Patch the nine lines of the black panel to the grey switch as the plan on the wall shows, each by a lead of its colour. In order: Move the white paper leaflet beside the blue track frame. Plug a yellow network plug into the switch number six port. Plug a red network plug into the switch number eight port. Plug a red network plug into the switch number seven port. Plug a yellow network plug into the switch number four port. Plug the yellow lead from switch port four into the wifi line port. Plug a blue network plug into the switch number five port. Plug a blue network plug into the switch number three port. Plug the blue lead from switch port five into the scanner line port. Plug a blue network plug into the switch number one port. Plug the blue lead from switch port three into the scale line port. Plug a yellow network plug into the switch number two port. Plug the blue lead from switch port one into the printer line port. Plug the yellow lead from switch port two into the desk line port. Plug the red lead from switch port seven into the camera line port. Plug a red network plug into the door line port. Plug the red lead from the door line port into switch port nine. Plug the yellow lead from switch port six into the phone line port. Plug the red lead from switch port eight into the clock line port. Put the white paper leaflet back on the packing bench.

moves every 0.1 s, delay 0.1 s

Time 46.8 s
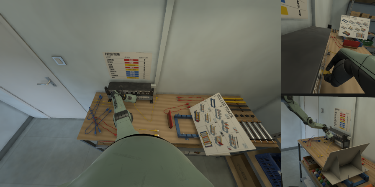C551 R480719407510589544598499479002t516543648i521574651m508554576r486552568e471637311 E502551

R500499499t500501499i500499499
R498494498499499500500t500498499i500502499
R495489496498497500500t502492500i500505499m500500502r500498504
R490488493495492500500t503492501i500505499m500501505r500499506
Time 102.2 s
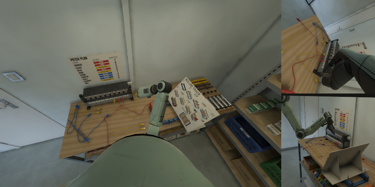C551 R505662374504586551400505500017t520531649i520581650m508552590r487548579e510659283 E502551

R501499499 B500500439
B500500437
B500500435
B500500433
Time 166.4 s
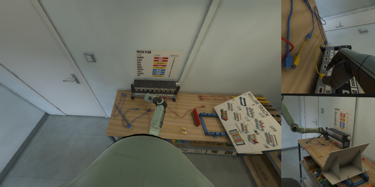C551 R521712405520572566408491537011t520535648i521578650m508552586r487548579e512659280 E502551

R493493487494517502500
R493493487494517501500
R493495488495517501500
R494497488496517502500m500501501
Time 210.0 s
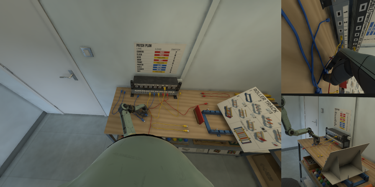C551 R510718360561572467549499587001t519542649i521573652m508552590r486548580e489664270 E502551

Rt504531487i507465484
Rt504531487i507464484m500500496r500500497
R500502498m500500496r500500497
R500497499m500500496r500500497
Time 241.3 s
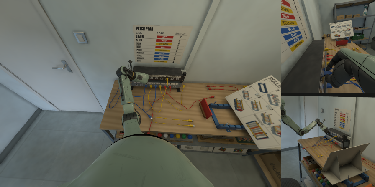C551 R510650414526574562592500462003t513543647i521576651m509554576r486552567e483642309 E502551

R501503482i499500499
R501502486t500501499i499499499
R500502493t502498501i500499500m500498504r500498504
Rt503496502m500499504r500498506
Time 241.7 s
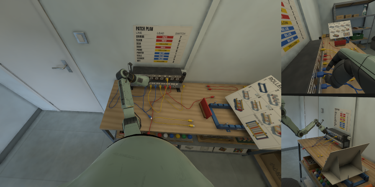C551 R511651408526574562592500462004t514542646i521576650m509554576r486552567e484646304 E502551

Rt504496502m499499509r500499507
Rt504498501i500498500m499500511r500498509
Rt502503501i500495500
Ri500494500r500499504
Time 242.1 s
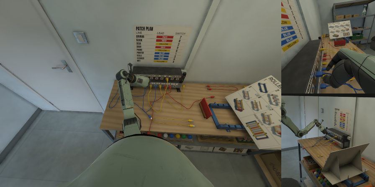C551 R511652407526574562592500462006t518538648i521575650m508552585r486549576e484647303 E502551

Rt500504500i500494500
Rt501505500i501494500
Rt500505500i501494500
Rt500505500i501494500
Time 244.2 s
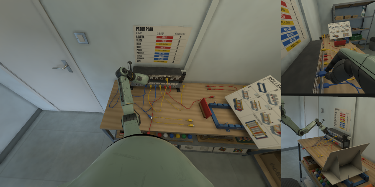C551 R510651412527575561592499460000t514550647i521569652m508553585r486549576e483643310 E502551

R503504496t505491501i499506500m500500504r500500503
R501502497t504500501i500499499m500500504r500500503
R500497496t504499500i499508500
R500490494t504496500i499512499
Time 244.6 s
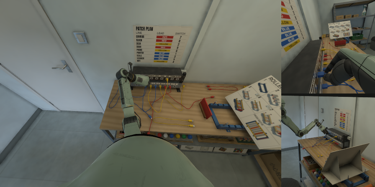C551 R511651409526574562592500461000t517543649i522566651m508553589r486549579e483645305 E502551

R503483491t503491499i499512497
R507481489t500501500i500498499
R515484493500501500500t499500500i500497500
R524489498t499498500i500500501
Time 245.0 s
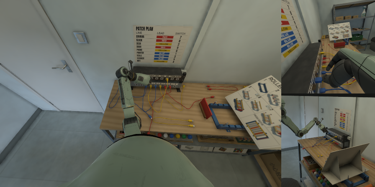C551 R513644405526574562592500461004t520540649i521574650m508553590r486549579e484646305 E502551

R534494499499501500500t499493500i499507500
R541497497499501500500t500491500i499509500
R541498496499501500500t500494500i499506500
R537499497
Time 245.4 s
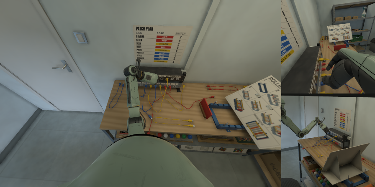C551 R528642404527575560592500460014t519533649i520579650m508553590r486549579e490646305 E502551

R528499498
R518499499
R509500499500501500500
hold
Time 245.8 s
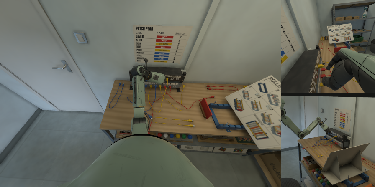C551 R539641403527575560592499460016t519531648i520581650m508553590r486549579e496647305 E502551

hold
hold
B500500501
B500500504
B500500509
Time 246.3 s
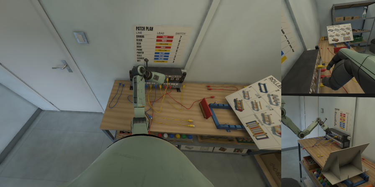C551 R540641403527575560591499459016t519531648i520581650m508553590r486549579e496647305 E502551

B500500515
B500500520
R499499500 B500500524
B500500529
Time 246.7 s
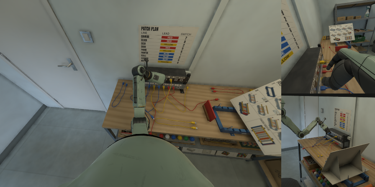C551 R539641403527575560591499459016t519531648i520581650m508553590r486549579e497647305 E502551

R499500500 B500500533
B500500537
B500500541
B500500546
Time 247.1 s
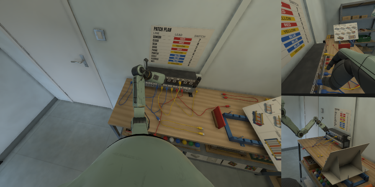C551 R539641403527575560591499459016t519531648i520581650m508553590r486549579e497646305 E502551

B500500549
B500500552
R499500500 B500500555
B500500558
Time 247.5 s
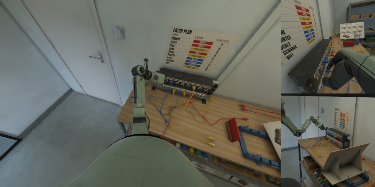C551 R539641403527575560591499459016t519531648i520581650m508553590r486549579e498646305 E502551

B500500561
B500500563
B500500565
B500500567
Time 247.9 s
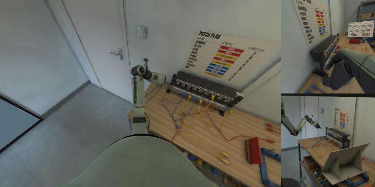C551 R539641403527575560591499459016t519531648i520581650m508553590r486549579e498646305 E502551

R500499500500499500500 B500500568
B500500569
B500500570
B500500570
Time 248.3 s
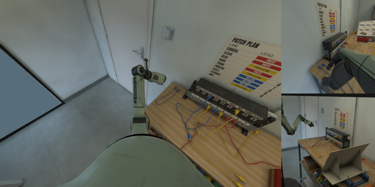C551 R539641403527576560592499460016t519531648i520581650m508553590r486549579e498646305 E502551

B500500570
B500500569
B500500568
B500500567
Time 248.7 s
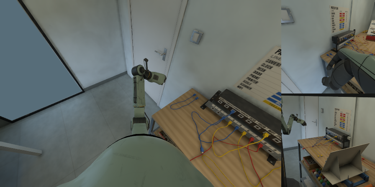C551 R539641403527576560592499460016t519531648i520581650m508553590r486549579e498646305 E502551

B500500566
B500500565
B500500562
B500500559
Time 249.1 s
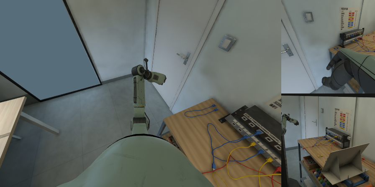C551 R539641403527576560592499460016t519531648i520581650m508553590r486549579e498646305 E502551

B500500557
B500500554
B500500551
B500500547
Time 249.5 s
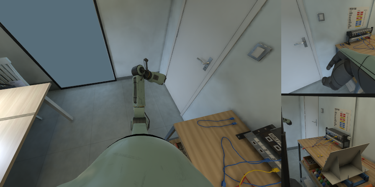C551 R539641403527576560592499460016t519531648i520581650m508553590r486549579e497646305 E502551

B500500543
R501500500 B500500539
B500500536
B500500531
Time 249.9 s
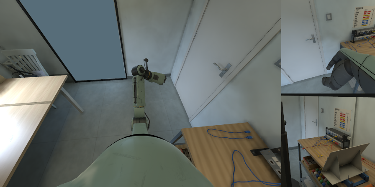C551 R539641403527575560592499460016t519531648i520581650m508553590r486549579e497646305 E502551

B500500526
R501500499 B500500522
B500500517
R501500500500501500500 B500500512
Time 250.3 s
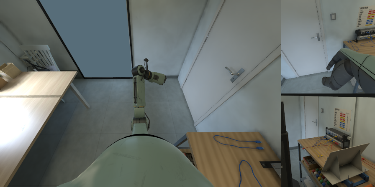C551 R539641403527575560592499460016t519531648i520581650m508553590r486549579e497647305 E502551

R501500500 B500500507
B501500503
B509500500
B523500500
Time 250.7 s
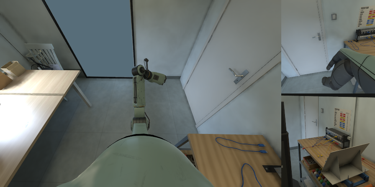C551 R540641403528575560591499459016t519531648i520581650m508553590r486549579e496646305 E502551

B537500500
B544500500
B546500500
B541500500
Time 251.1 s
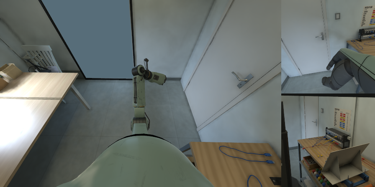C551 R540642403527576559591499459016t519531648i520581650m508553590r486549579e496646302 E502551

B530500500
B515500500
B504500498
B500500491
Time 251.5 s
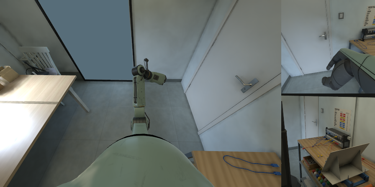C551 R540642402527576559591499459016t519531648i520581650m508553590r486549579e496646304 E502551

B499500482
B500500474
R502501502 B500500466
B500500458
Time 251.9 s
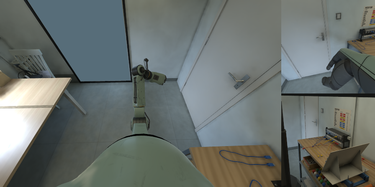C551 R540641403528575560591499459016t519531648i520581650m508553590r486549579e495646305 E502551

B500500452
R501499498 B500500447
B500500442
B500500439
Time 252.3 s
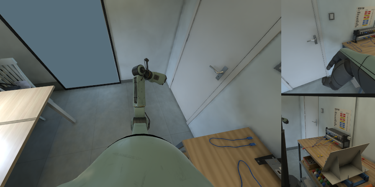C551 R540641403528575560591499459016t519531648i520581650m508553590r486549579e494646305 E502551

B500500437
B500500435
B500500435
B500500436
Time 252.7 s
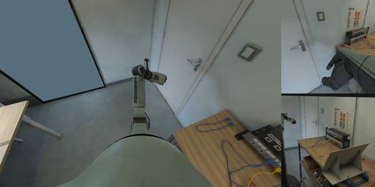C551 R540641403527576560591499459016t519531648i520581650m508553590r486549579e494646305 E502551

B500500438
R500500500 B500500441
B500500446
B500500452
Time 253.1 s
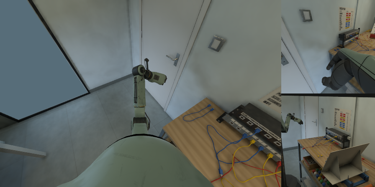C551 R540641403527576560591499459016t519531648i520581650m508553590r486549579e494646305 E502551

R499500500 B500500458
B500500465
R499500500 B500500473
R499500500 B500500482
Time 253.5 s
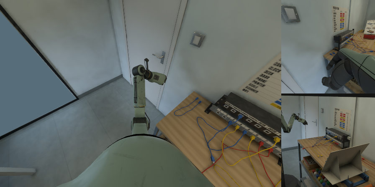C551 R540641403527576560591499459016t519531648i520581650m508553590r486549579e495646305 E502551

B500500490
R498500500
hold
hold
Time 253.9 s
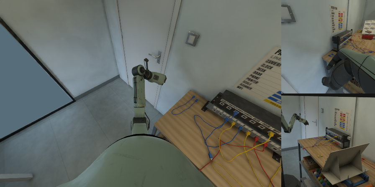C551 R539641403527575560591499459016t519531648i520581650m508553590r486549579e496646305 E502551

hold
E499500
E484497
E456490
E422483
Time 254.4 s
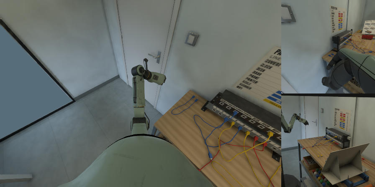C551 R537641403527575560592499460016t519531648i520581650m508553590r486549579e495647305 E502551

E393477
E378474
E380474
E400478
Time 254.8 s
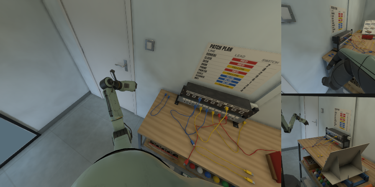C546 R466643404501575566600499499016t519531648i520581650m508553590r486549579e466648297 E479546

E433486
hold
hold
hold
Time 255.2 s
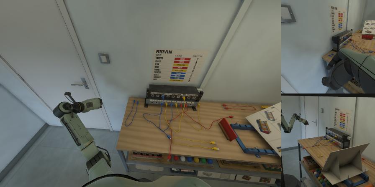C542 R407645382478575562594499534016t519531648i520581650m508553590r486549579e444650282 E458542

hold
hold
hold
R503492502
R509485505499501500500
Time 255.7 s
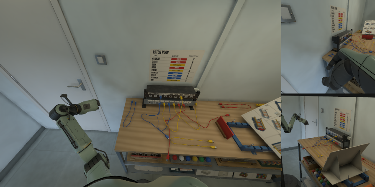C542 R405645381477576561593499536016t519531648i520581650m508553590r486549579e443650281 E457541

R519491511498503500500
R528503517497505499500
R537512522496506499500
R541517524496506499500
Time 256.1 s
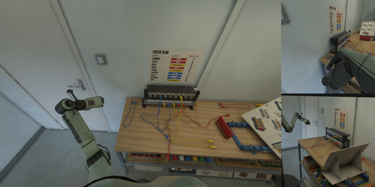C542 R415643386481578560595500530016t519531648i520581650m508553590r486549579e445648285 E457541

R544518525496505499500
R544516524496505499500
R544515524496505499500
R544516524497506499500
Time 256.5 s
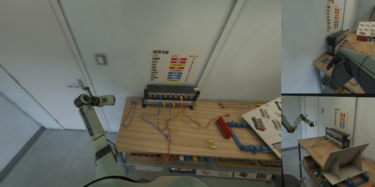C542 R434651397487582556597501523016t519531648i520581650m508553590r486549579e453649291 E457541

R544517523497506499500
R544518522496505499500
R544519521496505499500
R544519521497505499500
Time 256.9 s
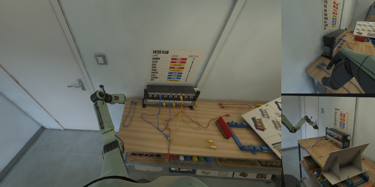C542 R454659407492585552599501515016t519531648i520581650m508553590r486549579e460647297 E457541

R545517521497505499500
R544516520496505499500
R537520516497505499500
R529525511497504500500
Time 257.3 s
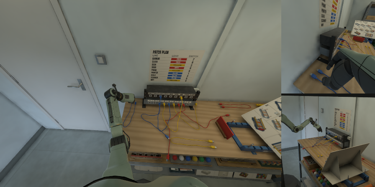C542 R474667416497588547600500507016t519531648i520581650m508553590r486549579e468645303 E457541

R516524506
R506520502
R501512499
hold
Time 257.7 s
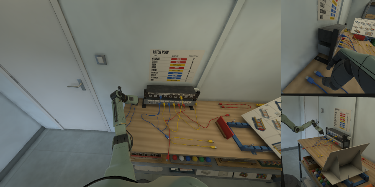C542 R481677418498589545600500505016t519531648i520581650m508553590r486549579e472644305 E457541

hold
hold
R503507510500503500500
R507514519500505500500
R507518520500506500500
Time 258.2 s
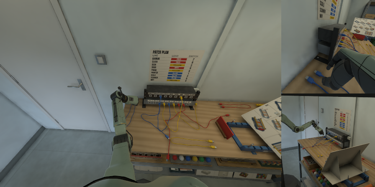C542 R481678420499589545600500503016t519531648i520581650m508553590r486549579e472643307 E457541

R506519517500506500500
R504517512500506500500
R502514507500504500500
R501513503500502500500
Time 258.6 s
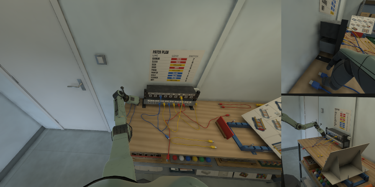C542 R484686427503589545600500493016t519531648i520581650m508553590r486549579e471633315 E457541

R501513501
R500509500
R500504500
hold
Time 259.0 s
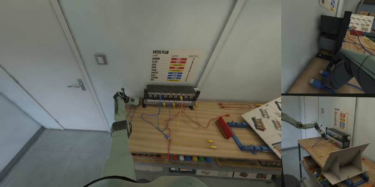C542 R485691428504589545600500492016t520531648i520581650m508553590r486549579e470630318 E457541

Ri500499500
Rt499503500i500496500
Rt500504500i501495500
Ri501495500
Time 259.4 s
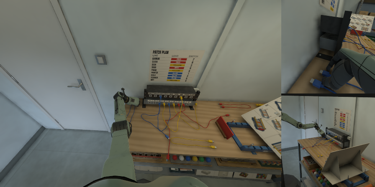C542 R484691428503589545600501492015t520532648i520578650m508553590r486549579e470630318 E457541

Rt500504500i501495500
Rt499504500i500495500
Rt499504500i500495500
Rt499505500i500495500
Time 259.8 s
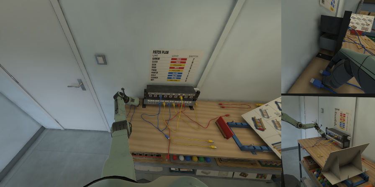C542 R484691428503589545600501492008t520535649i521572650m508553590r486549579e470630318 E457541

Rt499505500i500495500
R502502499t499506500
Rt500509497i502492497m500500499
Rt501520493i504481492m500500496r500500497
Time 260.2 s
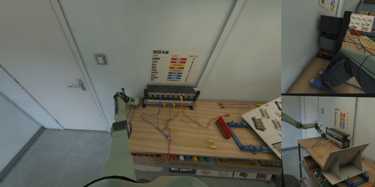C542 R485691428503589545600501492005t520537650i521569651m508553590r486549579e470630318 E457541

Rt502531487i505471486
R500502500t503532487i505471486m500500496r500500496
Ri504470486m500500496r500500497
R500498500r500500497
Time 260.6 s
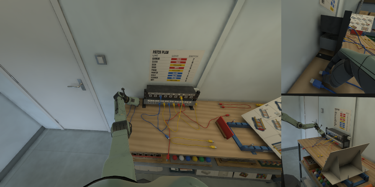C542 R485692428503589545600501492002t520539648i522568650m508553585r486549575e470630318 E457541

R500491500t503530488m500500496r500500497
R500480499t503526490i505473487m500500496r500501497
R500471497499501500500t503519494i504479492r500501497
R500470491498502501500t502513497i502485495m500500497r500501497
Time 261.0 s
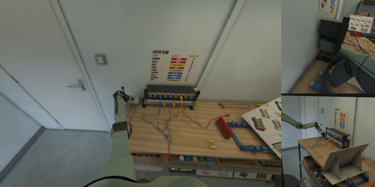C542 R485686428504589545600500492002t520540648i523568650m508553580r486549571e470631317 E457541

R501475483497503503500t503517495i502482493m500500497r500501497
R507481474497504503500t503521493i502479491m500501497
R516483468497504501500t504524492i504477490r500501498
R525486466498504500500t504527490i505474488r500501499
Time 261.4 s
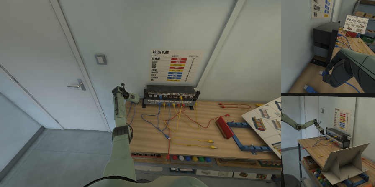C542 R487675419502591542599503487003t520539649i522568650m508554576r486551568e472636313 E457541

R532488466t505530488i505471486
R537492470499500500500t505531487i502470485
R542496476t506531488
R543498485500499499500i506471486
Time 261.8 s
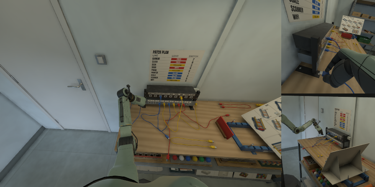C542 R501670405503591541599504485002t519539648i522567650m508554576r486552567e478647304 E457541

R542499494502499498500t506528489i505474488
R535503501503500497500t505526491i504477490
R525509505503500497500t505518495i503484494m500501499r500501499
R514514507i500483493
